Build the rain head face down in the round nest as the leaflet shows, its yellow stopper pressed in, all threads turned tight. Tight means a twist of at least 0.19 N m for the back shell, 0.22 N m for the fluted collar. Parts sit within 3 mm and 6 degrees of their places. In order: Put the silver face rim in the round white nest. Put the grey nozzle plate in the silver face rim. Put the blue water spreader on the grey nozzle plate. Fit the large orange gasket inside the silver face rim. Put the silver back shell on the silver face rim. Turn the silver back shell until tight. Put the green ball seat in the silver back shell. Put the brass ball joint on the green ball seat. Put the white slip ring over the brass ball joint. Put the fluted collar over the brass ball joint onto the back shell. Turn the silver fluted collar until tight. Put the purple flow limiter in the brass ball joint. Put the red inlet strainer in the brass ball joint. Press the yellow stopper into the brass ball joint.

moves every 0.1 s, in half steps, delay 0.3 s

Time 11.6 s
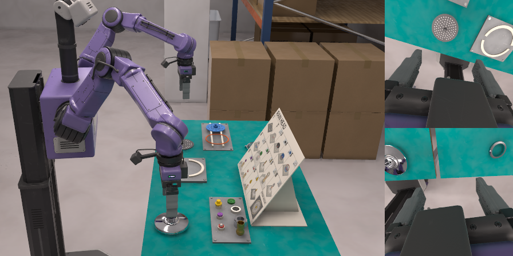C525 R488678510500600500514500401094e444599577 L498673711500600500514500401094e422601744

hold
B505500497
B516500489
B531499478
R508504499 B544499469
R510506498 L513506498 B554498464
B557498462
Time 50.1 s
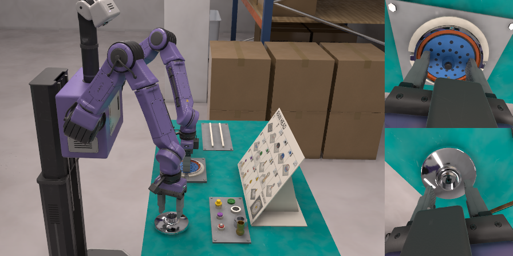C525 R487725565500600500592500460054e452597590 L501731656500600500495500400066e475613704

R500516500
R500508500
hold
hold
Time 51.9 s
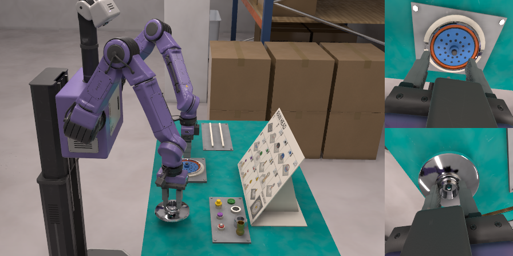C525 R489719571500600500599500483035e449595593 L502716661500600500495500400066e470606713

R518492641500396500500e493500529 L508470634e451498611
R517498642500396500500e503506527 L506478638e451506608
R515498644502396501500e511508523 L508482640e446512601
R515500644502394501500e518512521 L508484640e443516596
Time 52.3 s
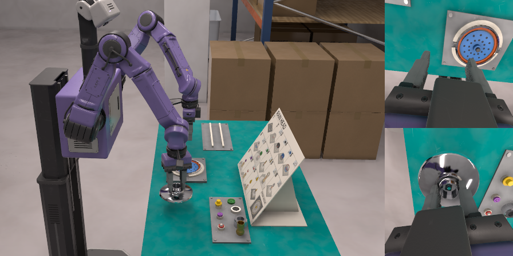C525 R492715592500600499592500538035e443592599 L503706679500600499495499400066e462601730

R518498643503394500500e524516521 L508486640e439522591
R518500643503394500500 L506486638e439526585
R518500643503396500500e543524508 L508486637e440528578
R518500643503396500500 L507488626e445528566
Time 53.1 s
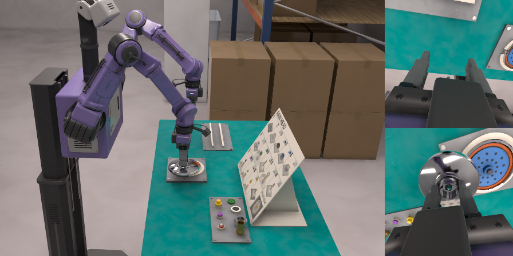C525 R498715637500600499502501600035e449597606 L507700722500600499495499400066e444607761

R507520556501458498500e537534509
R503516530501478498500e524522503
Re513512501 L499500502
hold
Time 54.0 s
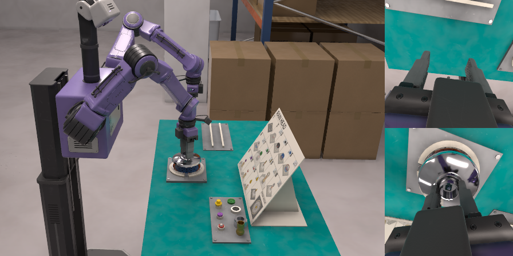C525 R501718657500600500452500588035e462606608 L507700731500600500495500400066e439609766

R500510497 L500500500
R500518497
R501524498
R501522498e517516496
R500518500e518516492
R500514500e515512492
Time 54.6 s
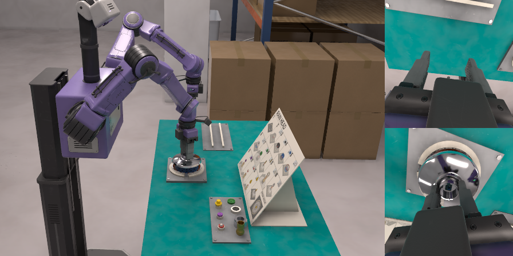C525 R501720656500600500452500588035e462607609 L507700731500600500495500400066e439609766

R500512500e510508498
R500512500e506508502
R500510500e505506504
R500508500e503504503
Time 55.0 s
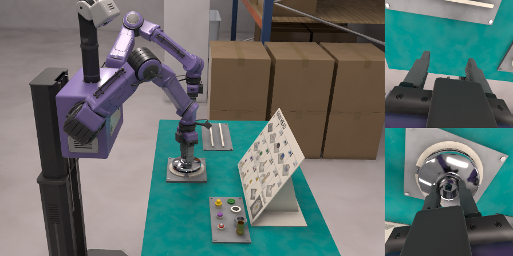C525 R501723656500600500452500588035e465609608 L507700731500600500495500400066e439609766

Re502502504
hold
hold
R500504500500536500500
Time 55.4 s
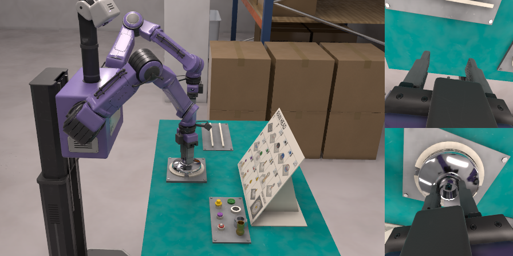C525 R501724656500600500453500588035e465610608 L507700731500600500495500400066e439609766

R500504500500574500500e486496522
R500504500500614500500e487496521
R500506500500636500500e492498515
R500506500500650500500e496500510
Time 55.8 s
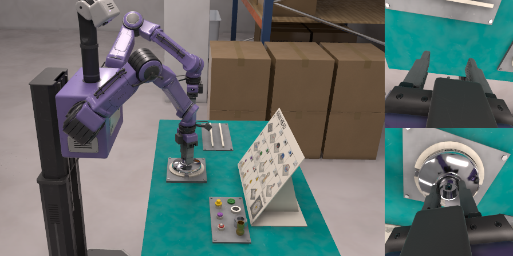C525 R501724656500600500460500592035e465610609 L507700731500600500495500400066e440609766

R500506500500656500500e499500507
R500506500502658501500e500502503
R500506500502660501500e500502503
R500506500500660500500e500502503
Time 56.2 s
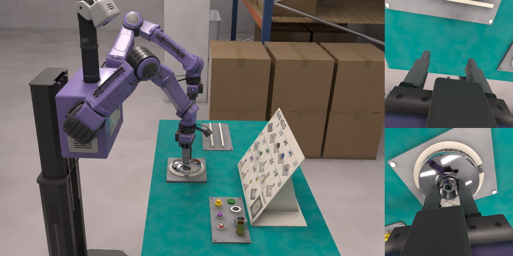C525 R501724656500600500531500595035e463609611 L507700731500600500495500400066e439609766

R500506500500660500500e500502503
R500506500500660500500e500502503
R500504500500660500500e500502503
R500504500500660500500e500502503
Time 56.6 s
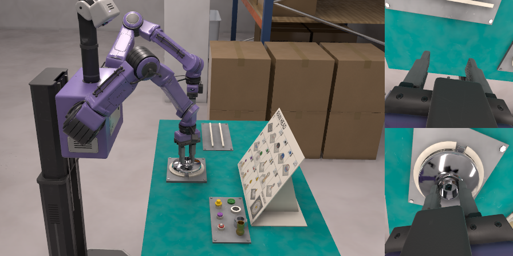C525 R501724656500600500593500538035e463609612 L507700731500600500495500400066e439609766

R500504500500658500500e500502503
R500504500500658500500e499500504
R500504500500660500500e503502500
R500504500500660500500e504502498
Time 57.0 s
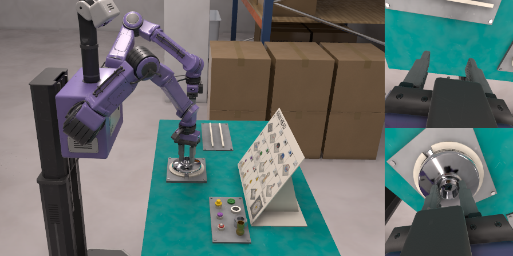C525 R501724656500600500589500454035e463609612 L507700731500600500495500400066e439610766

R500504500500660500500e504502498
R500504500500660500500e502502501
R500504500500660500500e500502503
R501504498500660500500e500502503
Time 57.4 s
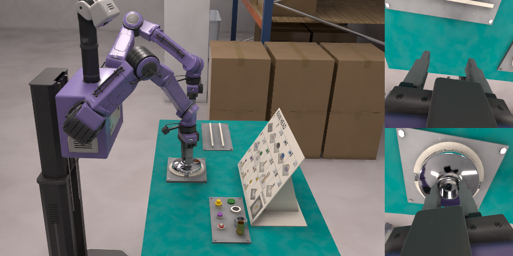C525 R501725656500600500522500402035e463609612 L507700731500600500495500400066e439609766

R501504498500656500500e500502503
R501504498500646500500e499502504
R501504498500630500500e500502503
R501504498500590500500
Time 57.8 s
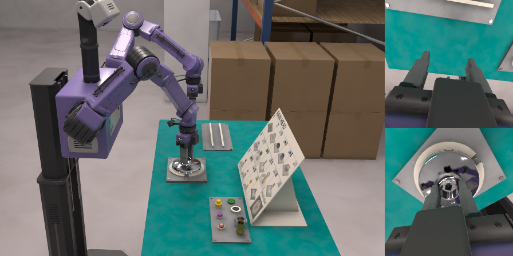C525 R501725656500600500440500420035e463609612 L507700731500600500495500400066e439609766

R501504498500552500500
Re503502500
hold
hold
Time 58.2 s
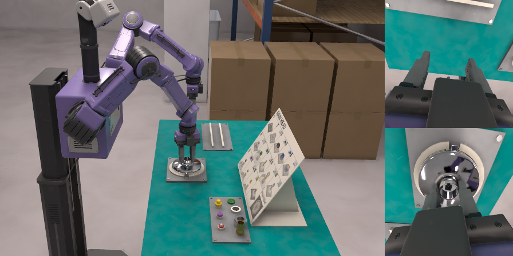C525 R501725656500600500404500473035e463609613 L507700731500600500495500400066e439610766

hold
hold
R501506498500500500512
hold
R500504500
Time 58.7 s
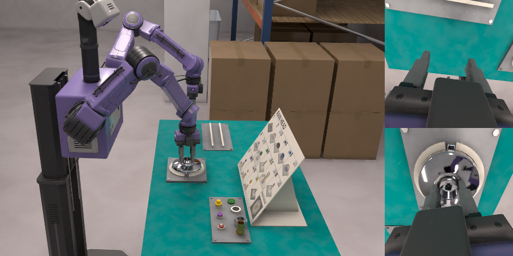C525 R501725656500600500402500479035e463609612 L507700731500600500495500400066e439609766

hold
R497498500500494500500
R498498499500464500500
R500496500500428500500
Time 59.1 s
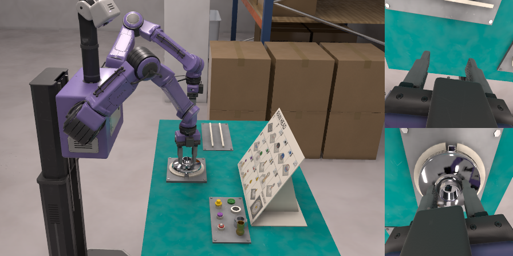C525 R501725656500600500402500479047e463610613 L507700731500600500495500400066e439609766

R500498500500394500500e531516453
R500498500500370500500
R500498500500356500500
R501500498500350500500e542538436
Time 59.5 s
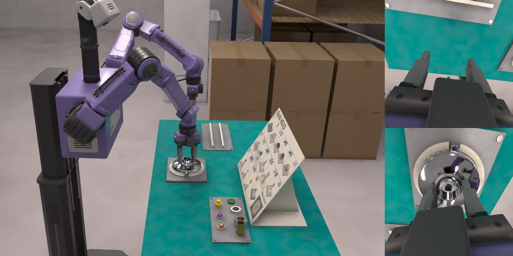C525 R501725656500600500407500464047e464610611 L507700731500600500495500400066e439609766

R501500498500348500500
R501500498500348500500e540548436
R501500498500348500500
R500500500500348500500e534554442
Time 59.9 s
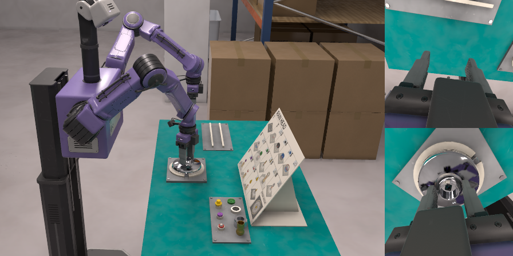C525 R501725656500600500456500410047e470614602 L507700731500600500495500400066e439609766

R500500500500348500500
R500500500500346500500
R500500500500346500500e524556457
R500500500500346500500
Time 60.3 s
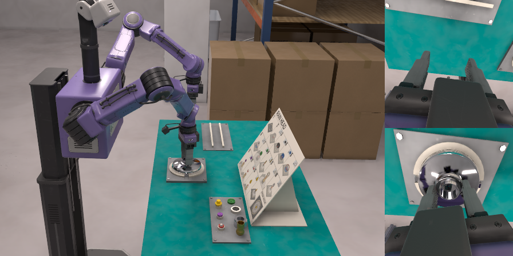C525 R501725656500600500538500407047e476622592 L507700731500600500495500400066e439610766

R501500498500348500500e520560462
R501500498501348498500
R501500498500348500500e514556469
R500500500500348500500
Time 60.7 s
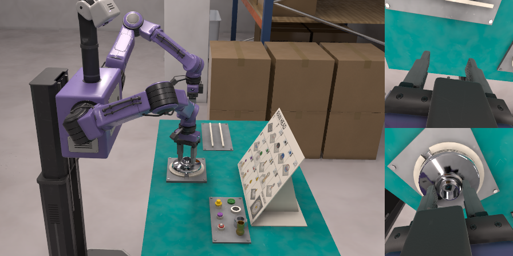C525 R501725656500600500594500467047e480630585 L507700731500600500495500400066e439609766

R500500500500358500500e510554477
R500500500500376500500
R500500500500414500500
hold
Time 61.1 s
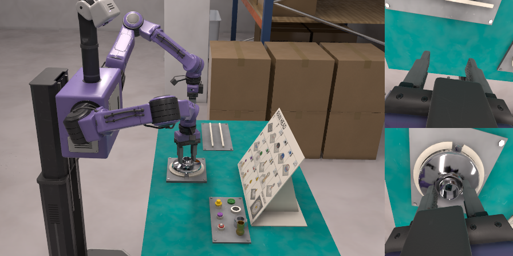C525 R501725656500600500588500548047e482639580 L507700731500600500495500400066e439609766

hold
hold
hold
hold
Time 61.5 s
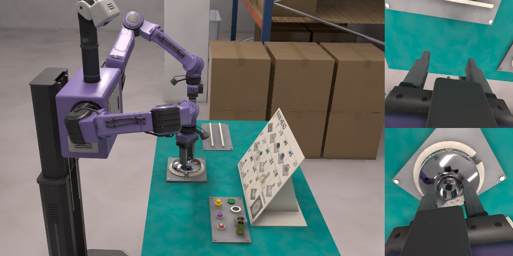C525 R501725656500600500549500587047e483645578 L507700731500600500495500400066e439609766

R500500500500500500460
R500500500500500500460
R500500500500500500464
hold
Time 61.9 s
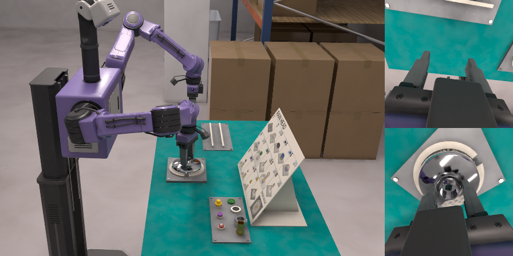C525 R501725656500600500547500588047e483645578 L507700731500600500495500400066e439609766

R500500500500506500500
R500502500500534500500
R497504500500570500500e498482509
R497504500500608500500
R497504500500632500500e493460518
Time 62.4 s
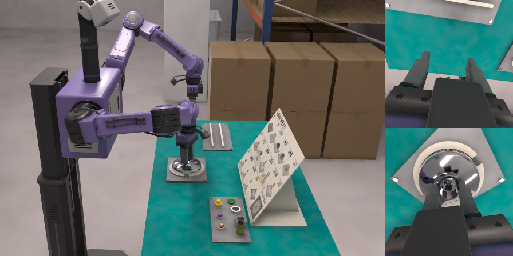C525 R501725656500600500549500587035e483645578 L507700731500600500495500400066e439609766

R500504500500646500500
R500504500500650500500e489452525
R500504500500652500500
R500504500500654500500e482446532
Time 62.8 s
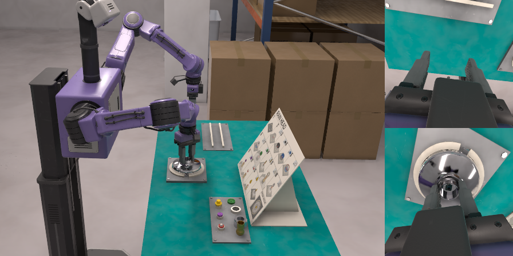C525 R501725656500600500588500547035e482640580 L507700731500600500495500400066e439609766

R500504500500654500500
R500504500500654500500e479446540
R500504500500654500500
R500504500500654500500e475450547
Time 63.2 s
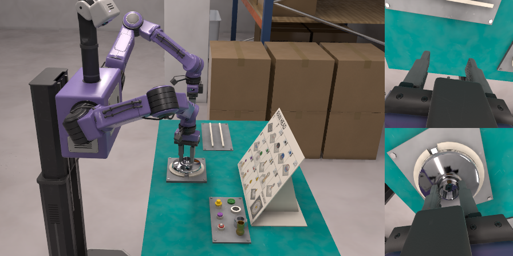C525 R501725656500600500594500467035e480632584 L507700731500600500495500400066e440609766

R501504498500654500500
R501504498499654502500e468452555
R501504498499654502500
R501504498500654500500e463458561
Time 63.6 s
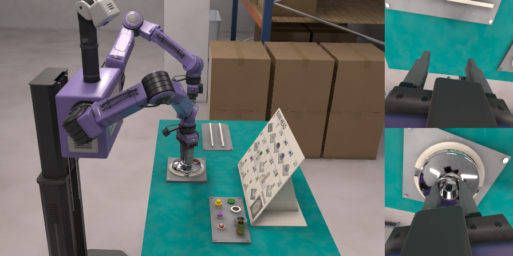C525 R501725656500600500538500407035e476623591 L507700731500600500495500400066e439609766

R501504498500654500500
R501504498498652499500
R501504498497642500500e460474561
R501504498497626500500
